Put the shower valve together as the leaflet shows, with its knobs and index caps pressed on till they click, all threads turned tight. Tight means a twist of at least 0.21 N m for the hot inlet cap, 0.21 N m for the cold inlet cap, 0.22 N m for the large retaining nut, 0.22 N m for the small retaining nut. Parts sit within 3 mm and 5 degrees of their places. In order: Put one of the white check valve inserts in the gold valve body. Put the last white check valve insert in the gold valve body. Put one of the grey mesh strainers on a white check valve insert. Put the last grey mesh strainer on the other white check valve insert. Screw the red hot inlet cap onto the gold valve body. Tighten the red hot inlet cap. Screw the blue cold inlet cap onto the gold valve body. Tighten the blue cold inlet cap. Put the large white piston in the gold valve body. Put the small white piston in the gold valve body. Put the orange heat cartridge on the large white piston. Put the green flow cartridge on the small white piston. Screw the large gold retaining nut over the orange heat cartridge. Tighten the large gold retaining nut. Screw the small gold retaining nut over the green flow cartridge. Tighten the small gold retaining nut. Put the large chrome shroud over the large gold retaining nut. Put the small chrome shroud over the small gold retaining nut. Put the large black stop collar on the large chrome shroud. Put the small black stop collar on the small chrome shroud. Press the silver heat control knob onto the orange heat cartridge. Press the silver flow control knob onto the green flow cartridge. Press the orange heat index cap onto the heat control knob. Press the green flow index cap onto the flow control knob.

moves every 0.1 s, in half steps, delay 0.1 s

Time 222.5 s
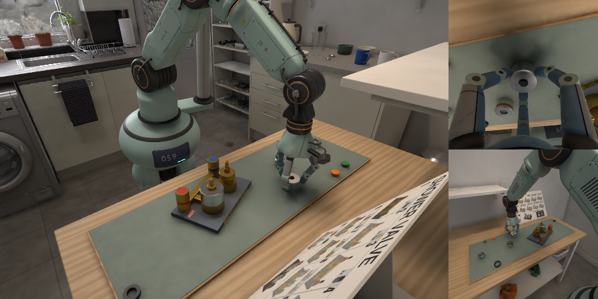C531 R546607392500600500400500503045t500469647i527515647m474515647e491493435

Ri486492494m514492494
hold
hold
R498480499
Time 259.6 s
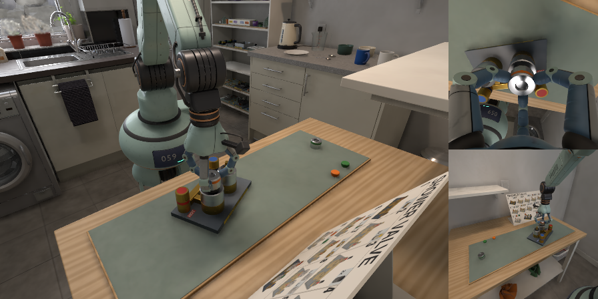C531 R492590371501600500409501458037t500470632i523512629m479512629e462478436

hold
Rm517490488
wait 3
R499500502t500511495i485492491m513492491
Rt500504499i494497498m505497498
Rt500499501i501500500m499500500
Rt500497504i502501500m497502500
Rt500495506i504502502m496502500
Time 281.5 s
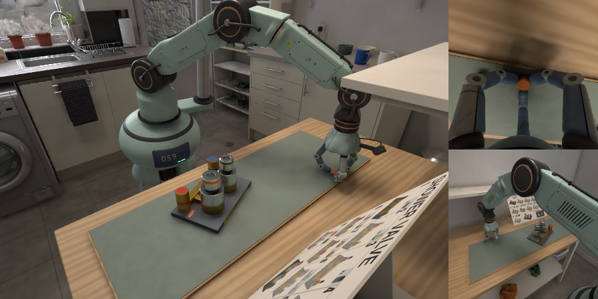C531 R582613404501600500406501465022t500482633i517510632m483509633e511513439

Rt500500499i499499499m502499499
Rt500502498i496497497m504498497
Rt500504496i493496495m507496495
hold
hold
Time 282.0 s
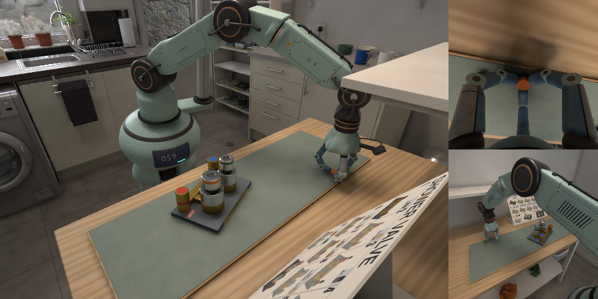C531 R582613404501600500406501465020t500482632i516509632m484509632e511513439

Rt500503498
hold
hold
R498480499496500498500
R490460497496500495500
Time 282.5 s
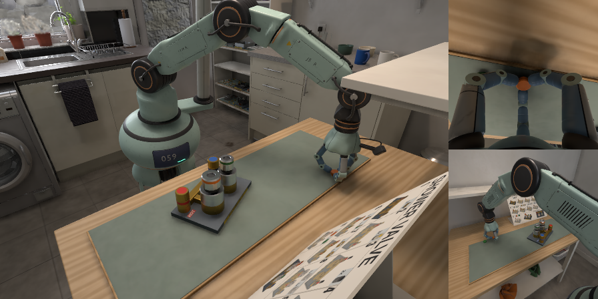C531 R582613404501600500406501465019t500483632i516509632m484508632e511513439

R455456483
R419462469502500501500
R405462462504500505500
R407462463
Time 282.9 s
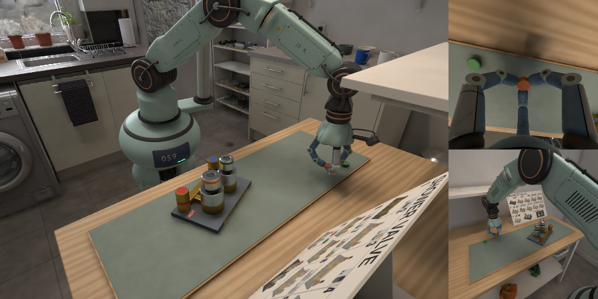C531 R572605401502600499406502465019t500483632i516509632m484508632e503502439

R408462465
R406462464
R406462464
R408462465
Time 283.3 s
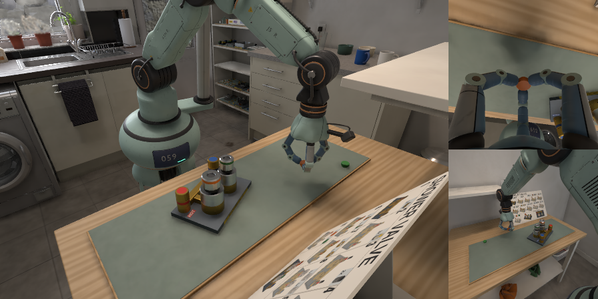C531 R552596393501600500407501465019t500483632i516509632m484508632e490491438

R409462466
R408462464
R408464464
R408466465
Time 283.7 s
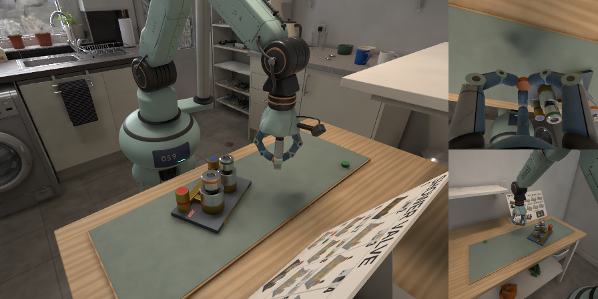C531 R531588385501600500407501465019t500483632i516509632m484508632e478482439

R406472464
R404480463
R404490463
R408498464
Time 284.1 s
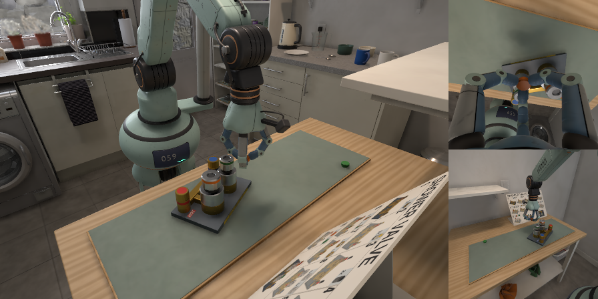C531 R510582377501600500407501464019t500483632i516509632m484508632e467477440

R427504471
R451506481
R475504492
hold
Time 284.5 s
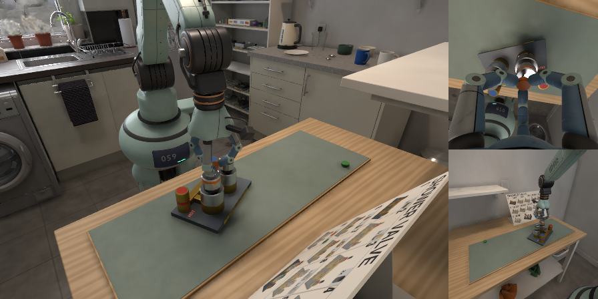C531 R494582371501600500407501465019t500483632i516509632m484508632e462476439

hold
hold
R502510501
R501518503
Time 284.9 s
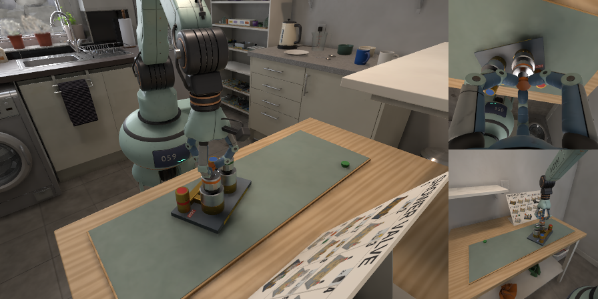C531 R493582371501600500406501465019t500483632i516509632m484508632e461476439

R501516503
R500512500t500502499m506496495
R500510500
R500508500i495498497m505497497
